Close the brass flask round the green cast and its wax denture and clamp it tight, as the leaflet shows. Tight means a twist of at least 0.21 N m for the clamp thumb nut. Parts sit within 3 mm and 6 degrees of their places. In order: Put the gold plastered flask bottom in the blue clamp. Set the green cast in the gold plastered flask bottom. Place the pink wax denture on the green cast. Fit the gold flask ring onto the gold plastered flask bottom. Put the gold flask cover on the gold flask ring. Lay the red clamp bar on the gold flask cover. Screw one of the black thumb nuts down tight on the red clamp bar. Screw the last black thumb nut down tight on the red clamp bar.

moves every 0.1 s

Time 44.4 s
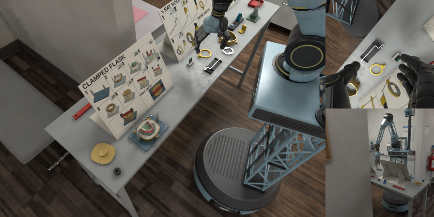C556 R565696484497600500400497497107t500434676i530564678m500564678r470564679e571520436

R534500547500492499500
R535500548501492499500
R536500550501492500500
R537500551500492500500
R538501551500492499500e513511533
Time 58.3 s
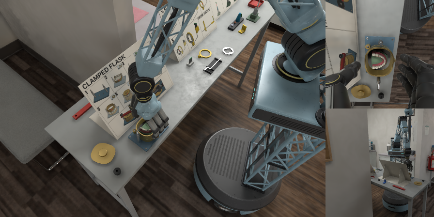C556 R484706374502600499577498436104t500435676i530562678m500562678r470562678e540537387

hold
hold
hold
R500499501t500497501i500509500m500503501r500509500
Rt500488503i500523498m500512502r500523498
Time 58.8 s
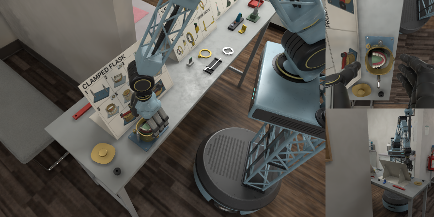C556 R484705374502600499577498436105t500435676i530563678m500563678r470563678e540537387

Rt500478502i500549488m500521501r500549488
Rt500475499i500548483m500521500r500549483
Rt500483498i500533485m500516498r500534485
R500500500i500515490r500515490
Ri500507495r500508494
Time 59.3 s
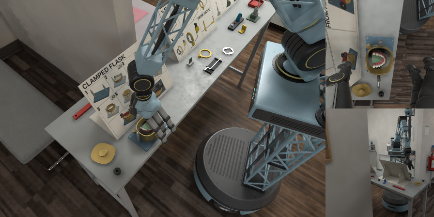C556 R484705374502600499577498436152t500409677i530617662m500589678r470618662e540537387

Ri500506496r500507495
Rt500500499i500505496m500499500
R500497500500502500500t500504500m500495500
R499494500500504500500t500508500m500492500
R497491498500507500500t500510500m500490500
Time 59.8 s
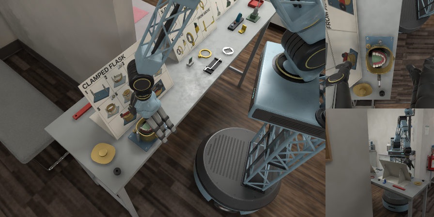C556 R484704374502600499575498434149t500412676i530620661m500585679r470625657e541536387

R495490497500509500500t500511499m500490499
R491490495500511500500t500509499i500505495m500490499
R488491493500513499500t500507500m500490500
R484492492500515499500t500506500m500489500
R481494490500517500500t500506500m500489500e498505484
